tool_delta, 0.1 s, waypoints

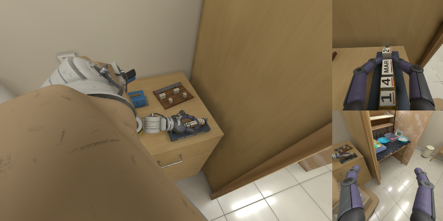R 375 145 -291, 39 44 81, 90 0 -44, 126, tips 0 -74 146, 0 74 147. L 151 535 371, 89 36 27, 29 0 -96, 14, tips 0 15 146, 0 -16 146. Base. Head 58 50. Camera 590, 0 76 65, 100 0 0

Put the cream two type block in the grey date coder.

R500500501 L500500501500499500486t500496499i500506498 B500500499 E495499
